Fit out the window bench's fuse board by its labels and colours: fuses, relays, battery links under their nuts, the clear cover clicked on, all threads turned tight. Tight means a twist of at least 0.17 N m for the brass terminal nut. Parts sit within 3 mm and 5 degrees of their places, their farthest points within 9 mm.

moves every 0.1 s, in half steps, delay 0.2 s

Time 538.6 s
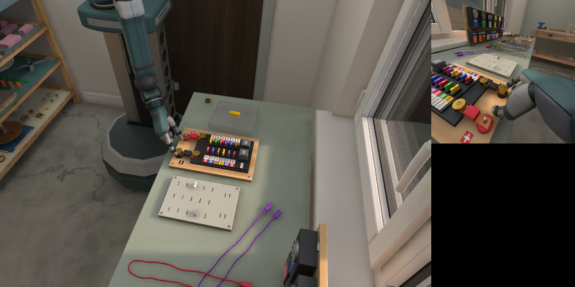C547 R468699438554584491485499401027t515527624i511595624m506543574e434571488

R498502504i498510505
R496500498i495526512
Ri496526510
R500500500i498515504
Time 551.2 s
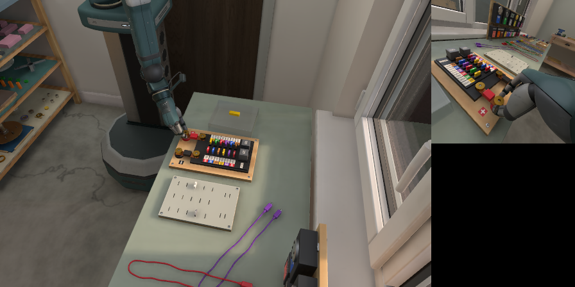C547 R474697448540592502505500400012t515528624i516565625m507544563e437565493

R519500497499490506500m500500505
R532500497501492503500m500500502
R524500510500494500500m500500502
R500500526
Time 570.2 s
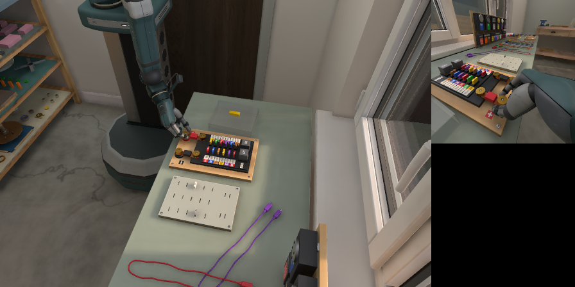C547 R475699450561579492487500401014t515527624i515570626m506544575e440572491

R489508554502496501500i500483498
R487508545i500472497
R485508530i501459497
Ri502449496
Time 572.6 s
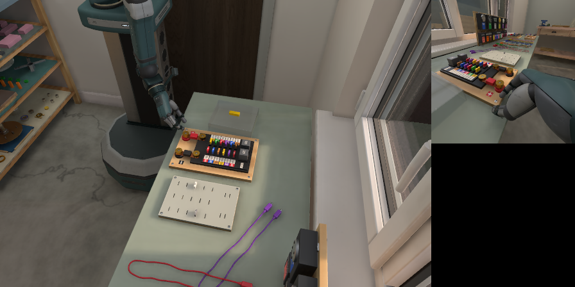C547 R470700461561579493488500401013t515527624i515565625m506544575e441572491

R491500492500504500500
R490500483500504500500
R491498476500504500500
R494492473500504500500
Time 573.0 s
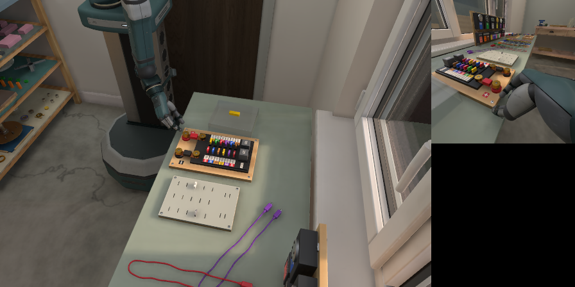C547 R468700460561579491486500401013t515527624i515565625m506544575e439572490

R497476468500504500500
R502462466500504500500
R514468463
R527484464500498500500
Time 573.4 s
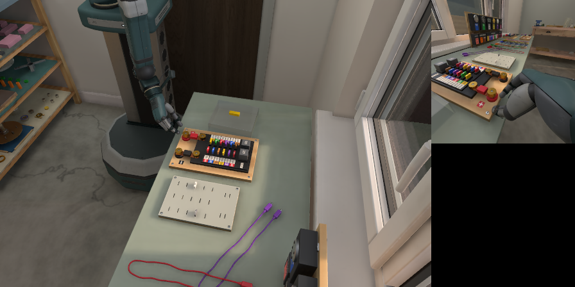C547 R467697453561579489483500401013t515527624i515565625m506544575e437570490

R531498474
R523504488500496500500
R512504497
hold
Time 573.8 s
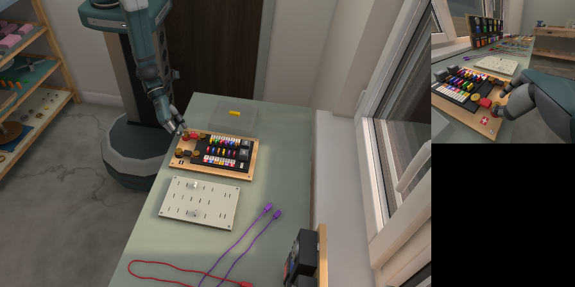C547 R473694447561579490484500401013t515527624i515565625m506544575e436567491

hold
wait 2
R502510501
R506518501
R508520501500498500500
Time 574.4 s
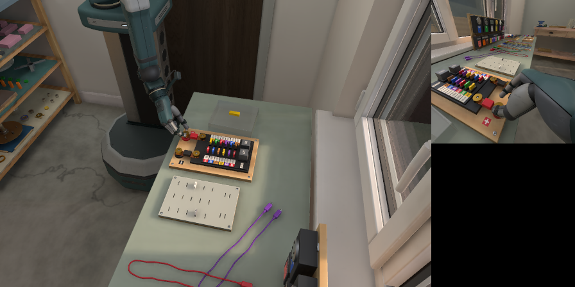C547 R474694447561579491485500401013t515527624i515565625m506544575e437568491

R506516501
R503510503
R502504505
R501500512500498500500
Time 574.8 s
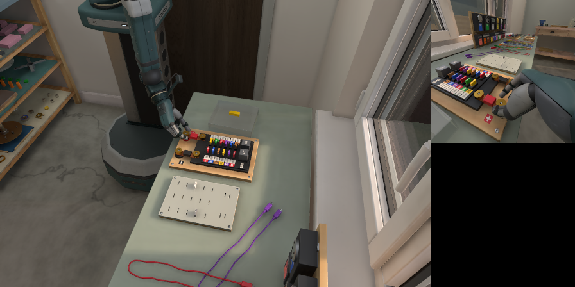C547 R475698447561579491485500401013t515527624i515565625m506544575e439571490

R500500520
R499502532500496500500
R496504544500496500500
R492506553502496501500i501492499
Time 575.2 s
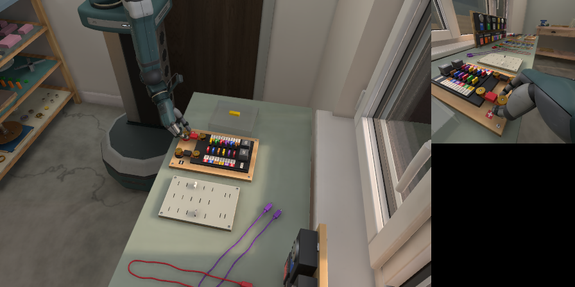C547 R475699450561579492486500401014t515527624i515568626m506544575e439572491

R489508556502496501500i501483498
R487508545i501472498
R485506530i501459497
R486506522i502449496
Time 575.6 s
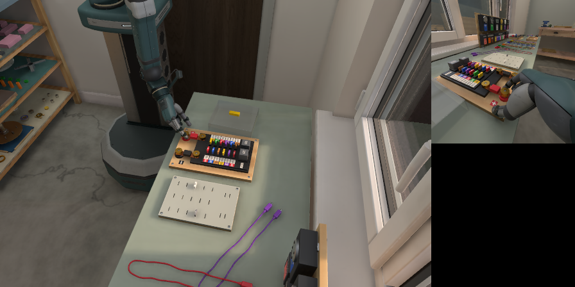C547 R475699457562578493490499401028t515527624i515596625m506544575e441572492

Ri504442493
Ri508438490
Ri510436487
Ri508436487
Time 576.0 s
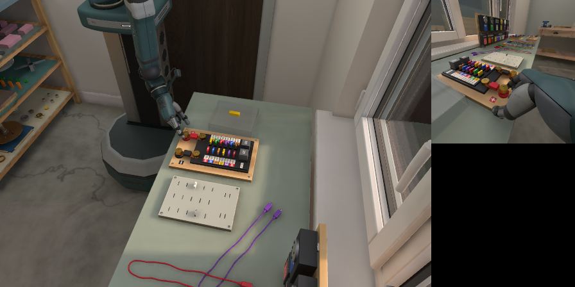C547 R474699458562578493489499401030t515527624i511599624m506544575e441572492

hold
hold
hold
R497504527
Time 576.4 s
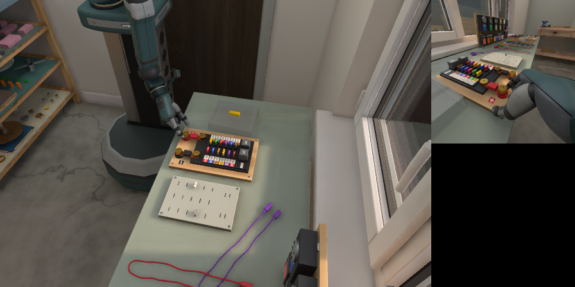C547 R473699458562578492489499401028t515527624i511596624m506544575e441572492

R492504529
R490504528
R500506520502498501500
Ri497512506
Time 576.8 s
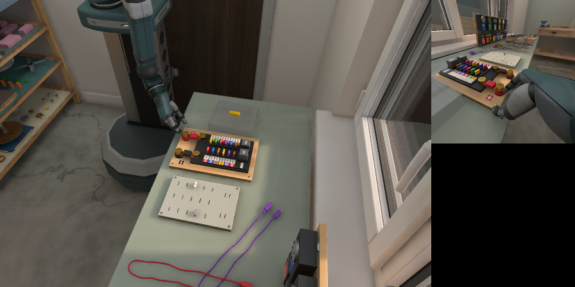C547 R471699460561579493489500401008t515527624i517556622m506544575e440572491

R498500499i495526512
R498498499500500500500i495526511
hold
Ri499506501
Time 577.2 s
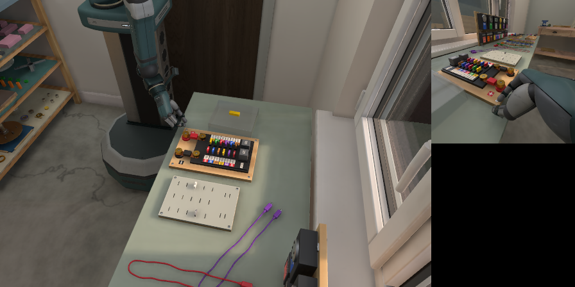C547 R471700462561579493489500401008t515527624i516556623m506544575e441572492

R496502500501502498500i500503500
R492502499
R490502498500502500500
R490500498
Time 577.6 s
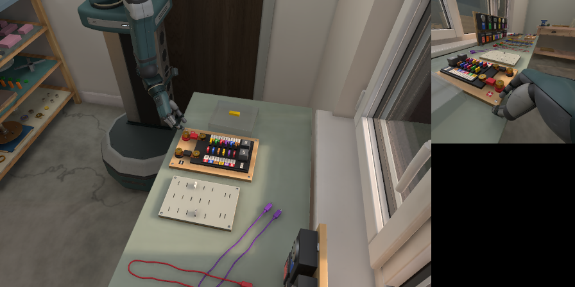C547 R470700461561579492488500401013t515527624i515565625m506544575e441572491

R491500492500504500500
R490500483
R491498476502504501500
R492492473500504500500
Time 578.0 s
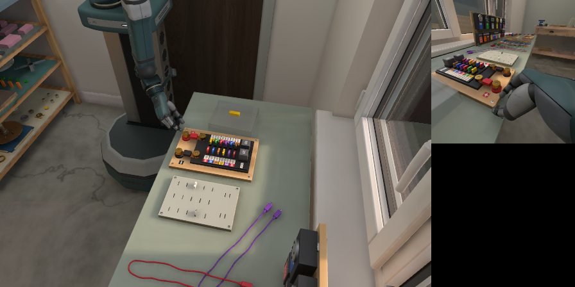C547 R468700460561579491486500401013t515527624i515566625m506544575e439573490

R497476468500504500500
R499460467500504500500
R497454472500504500500
R492454479500504500500
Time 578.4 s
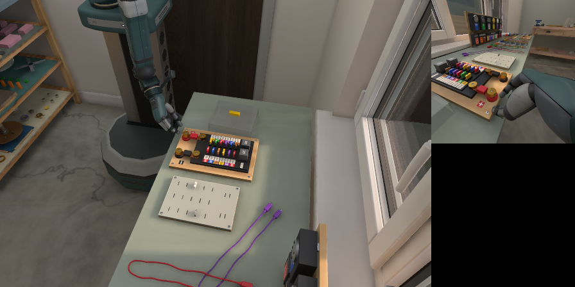C547 R467697453561579490483500402013t515527624i515566625m506544575e437570490

R489464484
R491476492500502500500
hold
R498498499
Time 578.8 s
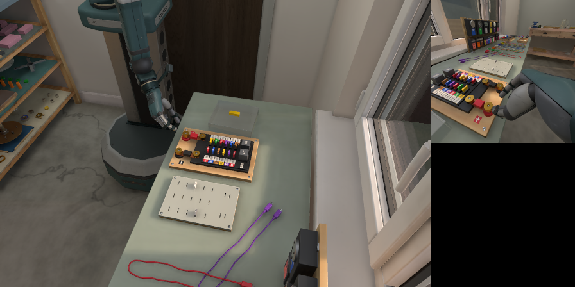C547 R466688449560579488480500402013t515527624i515566625m506544575e433561492

R498500499500500500500
hold
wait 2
R507504499502496505500t500498500i500503500
R514510497501490512500
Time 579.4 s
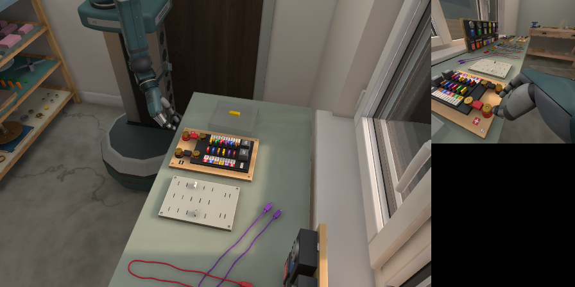C547 R465687449560579488480500402013t515527624i515566625m506544575e432560493

R521514496501482518500
R524516495501478522500
R524518495502476525500
R524518495500476524500
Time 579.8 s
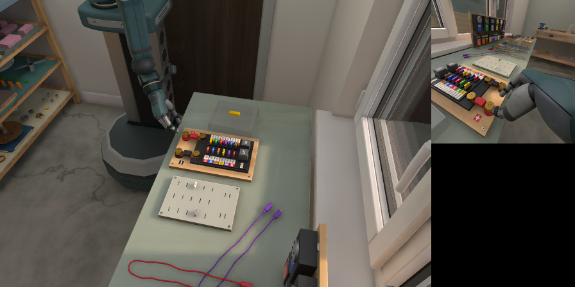C547 R468690449553585494489500401016t515525624i516568625m506544575e433560493

R524518495499476522500
R521520496500478520500
R513520499499486513500
R506518501500494504500
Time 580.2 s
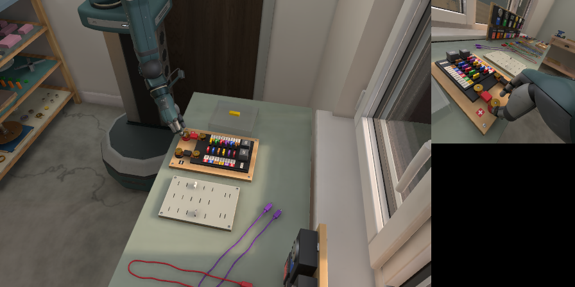C547 R473694448538592502507500400016t515525624i516569625m506544575e436561494

R502512501
hold
hold
hold
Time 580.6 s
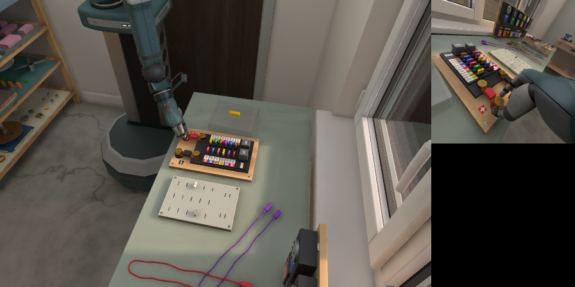C547 R474698448534594504512500401016t515525624i516569625m506544575e437564493

R517498496500496500500t500504500i500498500m500500499
R533498495500494500500t501512497i501489497m500500497
R525500509498494499500t500505499i500496499m500500499
R500500526t501512497i501489497m500500498
R461502533500504500500t500505499i501492498m500500497
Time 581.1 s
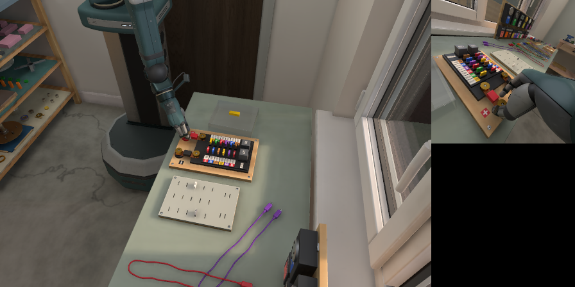C547 R477697447534594505514500401011t515529624i516566625m506544574e439565494

R435504524502510501500t500500501i501493499
R450506489504510502500t499490502i500497500m500500502
R485510460504508502500m500499504
R539506451502498501500t500493501
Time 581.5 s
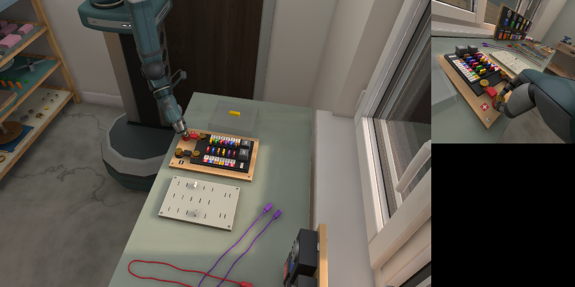C547 R472696451535594502512498401004t516537622i516568625m506544570e437563494

R565500476500490500500
R547496516498490499500
R514498543498494499500t516509501
R460502546500502500500
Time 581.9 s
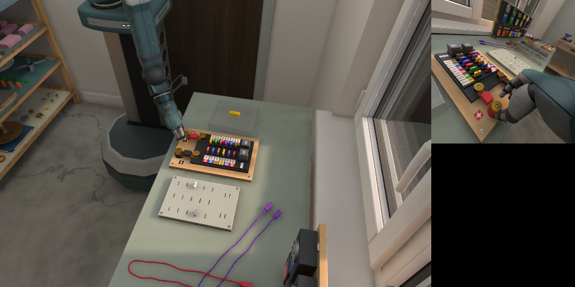C547 R476698445534594505512501401020t502519623i515566625m506543574e438565493

R431500529500510500500t501502500
R453500488500510500500i501492499
R492502453502508501500i501488498
R537500451502500501500i500496499
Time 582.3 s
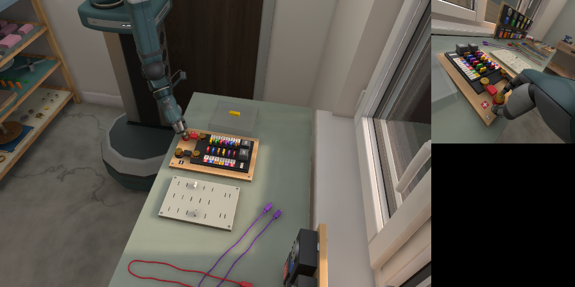C547 R471697451534594503512499401016t517528624i515575626m506543574e437563494

R562498473501494498500i499500500
R543498497499504488500
R510504511499520478500t515510500i500502500
R482506521499526471500t508512499i500501500
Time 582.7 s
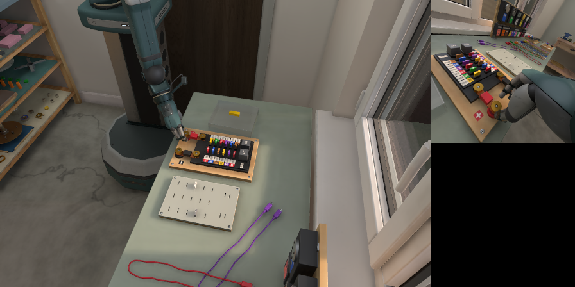C547 R475697445534594505511501401020t502519624i515565625m506543574e438565493

R476504520499526471500
R485506513499524471500t500502500
R495508507499520473500t498498500
R497504501496512483500t497497500
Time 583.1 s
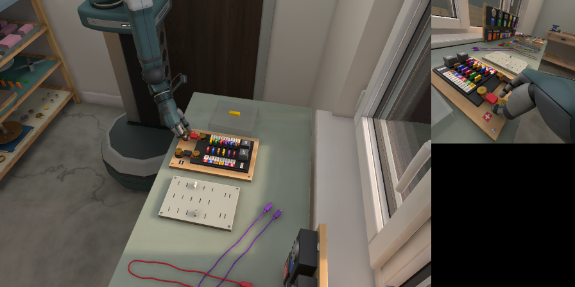C547 R476698447551586497495500400010t518529624i515566625m506543574e438568492

R497502501
R500500509500500500500
R500502520500498500500
R499502532500496500500
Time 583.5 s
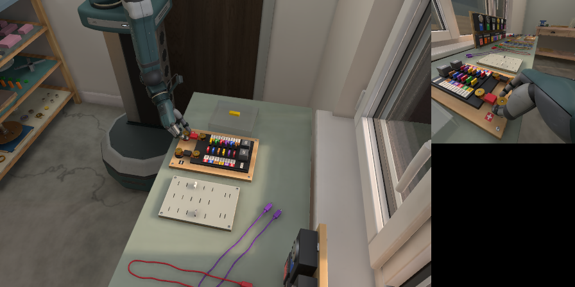C547 R475699448561579491486500401012t516528624i515566625m506543574e439572490

R496504544500496500500
R492506553502494501500i501492499
R489508556i501483498
R487508545i501471498
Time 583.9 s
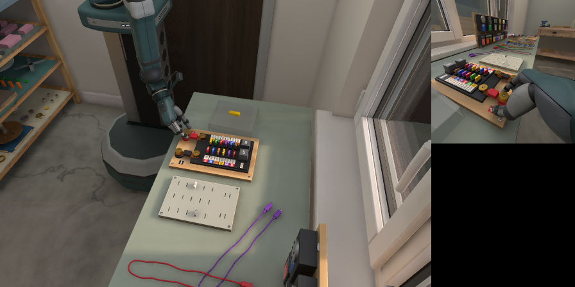C547 R475699453562578492488499401019t516527624i515580627m506543574e440572491

R485508530i500459497
Ri500449496
R482508521i502443493
Ri503438489
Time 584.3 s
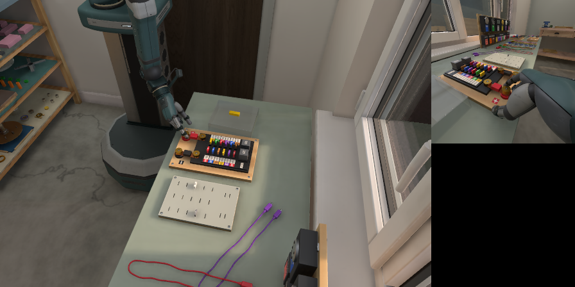C547 R476699458562578493490499400030t515527624i517600625m506543574e442572492

Ri504436487
Ri500436486
Ri497440486
Ri499490496
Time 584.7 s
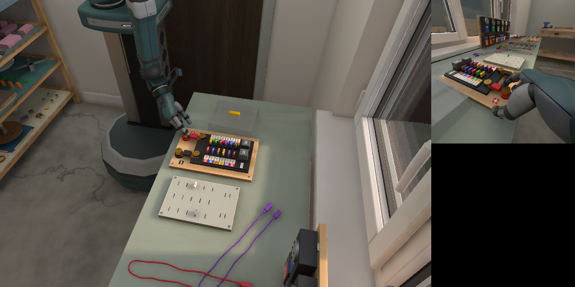C547 R476698458563578492491497400020t515527624i522580627m506543574e442572492

R493502497i496521510
R490500493500502500500i495526511
R486498492500504500500i497520507
R487498499
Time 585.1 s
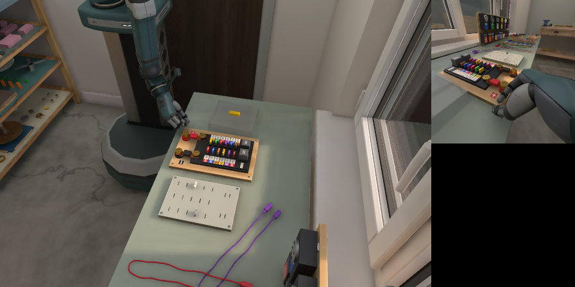C547 R473700461561579494490500401005t515527624i517552621m506543574e442572492

R490500509
hold
hold
R500500500
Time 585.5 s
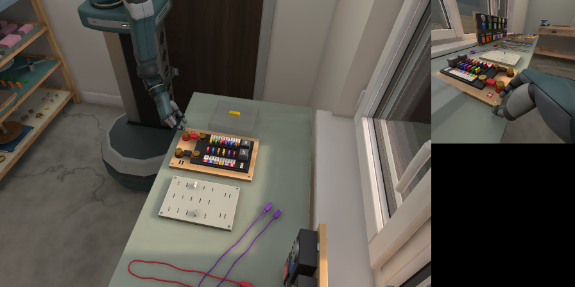C547 R471700461561579493488500401012t515527624i515566625m506543574e441572491

hold
R501496498
R504484491
R508470482
R504464467500504500500
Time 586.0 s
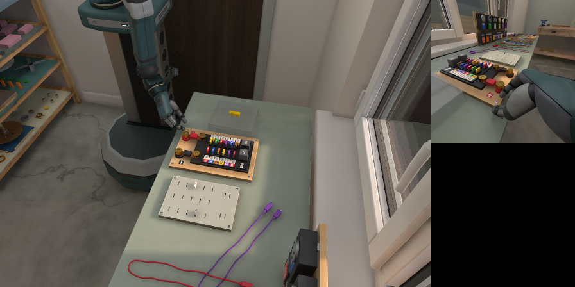C547 R471699461561579493488500401012t515527624i515566625m506543574e441572491

R498466455500506500500
R498484451500506500500
R500502454500504500500
R508512471
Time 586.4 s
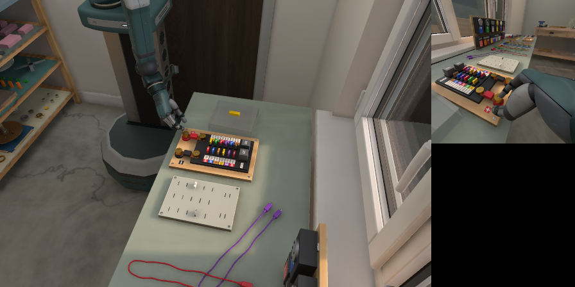C547 R472692453561579491485500401012t515527624i515566625m506543574e438566493

R515510487500498500500
R511504496
hold
hold
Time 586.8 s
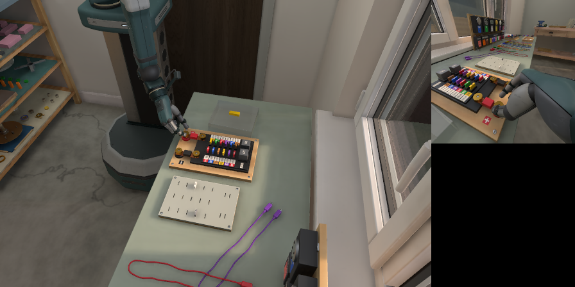C547 R474694448561579491485500401012t515527624i515566625m506543574e437567491

hold
R500500500
R500502500500494509500
R502506501501480527500
R504510502501470538500
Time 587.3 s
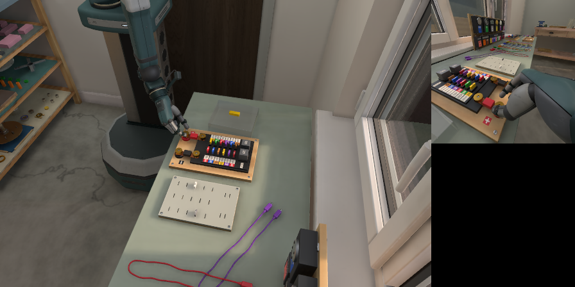C547 R474694448560579491485500401012t515527624i515566625m506543574e437568491

R506512501501464542500
R515510496501468533500
R531504494499480517500
R531500503498490504500
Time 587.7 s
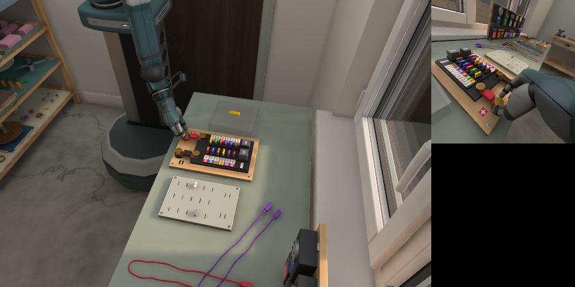C547 R474697448538592503508500400012t515527624i515566625m506543574e437565493

R513498519500494500500
R480500531500500500500
R443502530500508500500
R440502507502512501500i501491499
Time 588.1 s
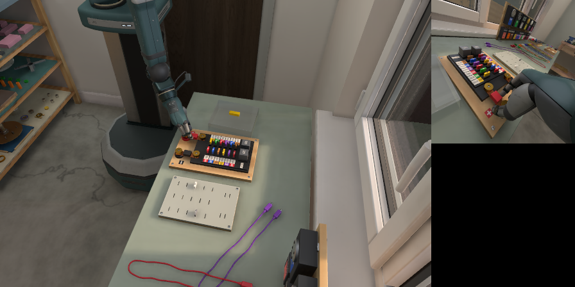C547 R478697449534594505515500401016t515527624i515572626m506543574e439564494

R469502467502510501500i500487498
R514500447500504500500i501489498
R557500460500494500500i500498499
R558498497500490500500i500502500
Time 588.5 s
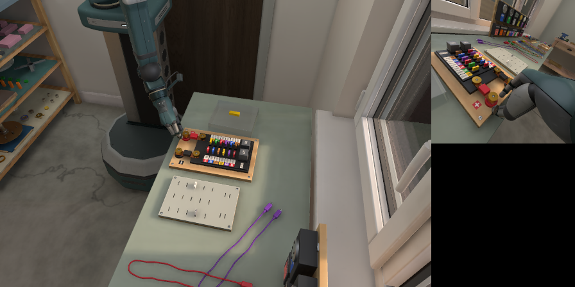C547 R470698447534594503509500400012t515527624i515565625m506543574e436564493

R531498533498492499500t506510500
R483502549t504511499
R439500539500506500500t501503500
R440500508500512500500
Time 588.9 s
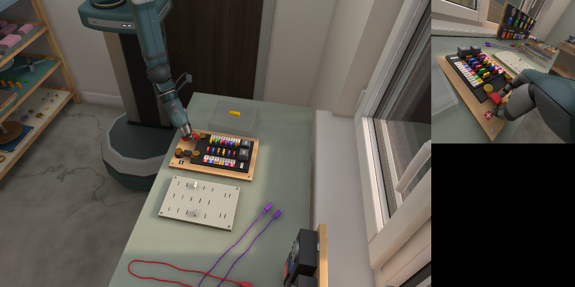C547 R478697449534594505515500401015t515526625i515570626m506543574e439565494

R468502468502510501500i500489499
R515500450500504500500i500491499
R557500460500494500500t500499500i500498500
R557500485501498494500i500501500
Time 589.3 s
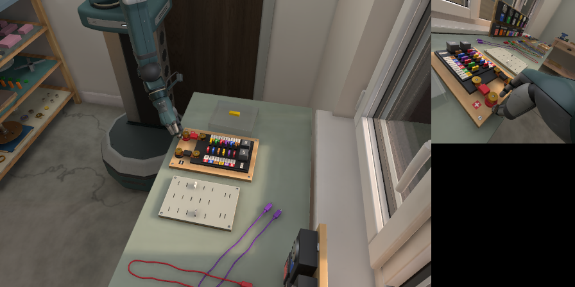C547 R470698447534594503509500400011t516528625i515566625m506543574e436564492

R524500504499512482500t507509499
R490502518500524474500t505512498
R477504523499526471500t503508498
R481506518499524471500t502506499
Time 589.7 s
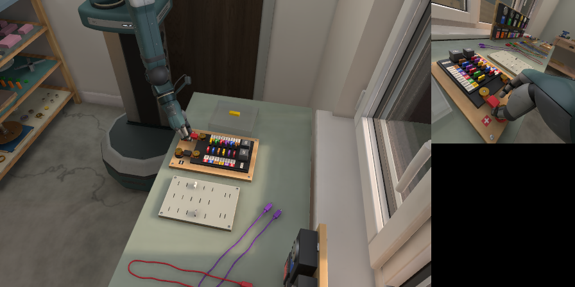C547 R478698445542591502505500400015t515525625i515566625m506543574e439566493

R492508509499522471500t500504499
R497506503499516478500t499499500
R497502501499508488500t498498501
R498500504t498497501
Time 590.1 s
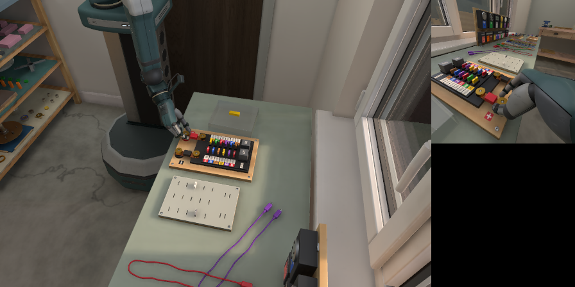C547 R475698448559580493488500401009t517531623i515566625m506543574e439570491

R499500513500498500500
R500502526499496502500
R498504539500496500500
R496506549500496500500
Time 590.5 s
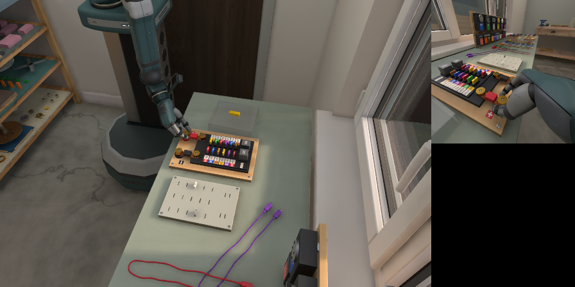C547 R475699450561579492486500401012t515528624i515568626m506543574e439572491

R491508555502494501500i500488498
R486508551i500478498
R486508537i501465497
R484508526i502453497
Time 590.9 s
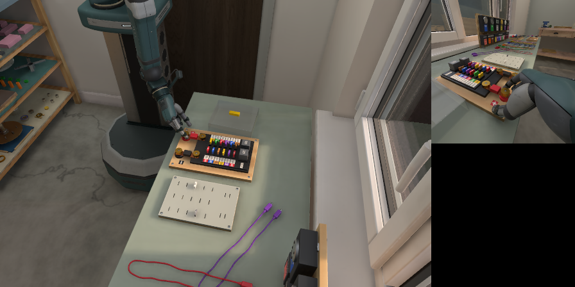C547 R475699457562578493490499401028t515528624i515599625m506543574e442572492

Ri505445495
R494506519i507440492
Ri508435488
Ri506435487
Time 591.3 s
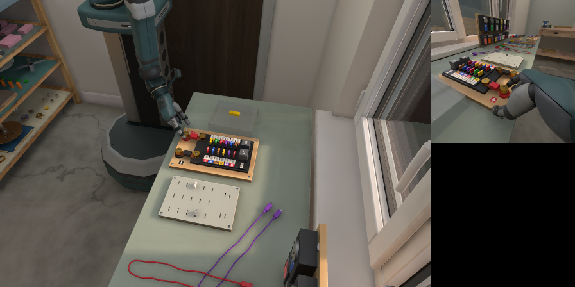C547 R474699458562578493489499401029t515528624i513600624m506543574e442572492

R499504522
hold
hold
R491504526
R485504529
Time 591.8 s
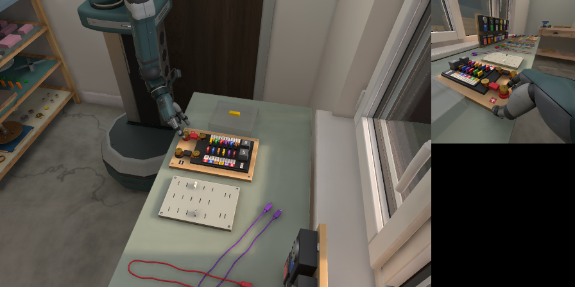C547 R474699458562578492489499401028t515528624i512598624m506543574e441572492

R483504528501500503500
R488504523502500501500
Ri503479494
R501502503i496518509
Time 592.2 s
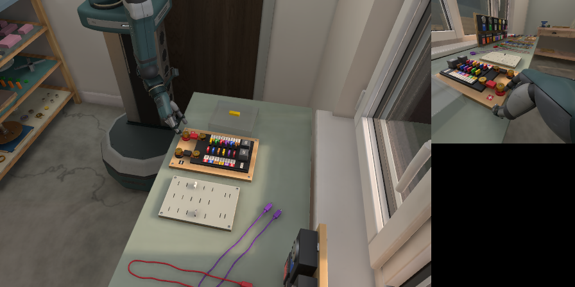C547 R471699460561579492489499401011t515528624i515565624m506543574e441572491

R497498501500500500500i495526511
Ri497521507
R499500497
R495502498
